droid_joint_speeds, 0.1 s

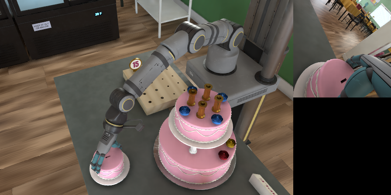R joints -18 63 -1 52 13 30 -19, 667 225 828, 0 0 -100, 89 46 0, 81, tips 13 -16 100, 18 95 100, 3 93 104. Torso joints 500. Base. Camera 733 697 1571, -29 -65 -70, -91 42 -2

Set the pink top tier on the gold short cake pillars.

[0.05, -0.25, 0.08, 0.13, -0.01, 0.15, -0.14, 0.00, 0.000, 0.000, 0.000, 0.000, 0.000, 0.000, 0.000, 0.000, 0.000, 0.000, 0.000, 0.000, 0.00]
